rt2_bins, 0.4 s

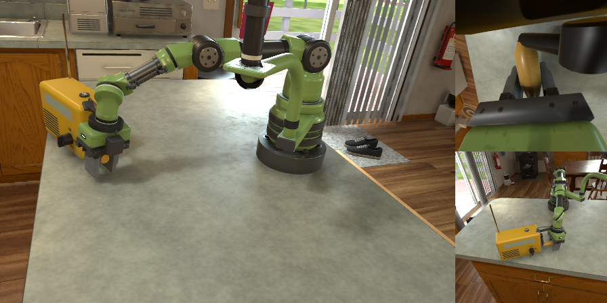R 333 340 28, 17 5 -98, -28 -96 -10, 32. Camera -182 871 458, 34 -82 -47, -90 -43 9

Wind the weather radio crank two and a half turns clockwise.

0 128 129 128 129 128 127 180
